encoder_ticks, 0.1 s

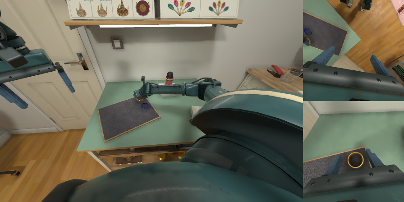R joints 56 54 -75 88 25 -49 -111, 620 -352 868, 73 -15 -67, -21 -98 0, 74. L joints 109 18 -86 80 -74 102 -116, 478 49 1150, 0 0 -100, 0 100 0, 110. Torso joints 417. Base. Head -38 43. Camera 94 -51 1350, 57 -45 -68, -62 -79 0
2684,2658,1191,3048,2333,1495,782,74,3286,2250,1064,2957,1210,3209,734,110,417,0,0,2048,1613,2537

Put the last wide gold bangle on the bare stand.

2683,2657,1192,3046,2332,1496,783,74,3286,2250,1064,2957,1210,3209,733,110,417,0,0,2048,1613,2537
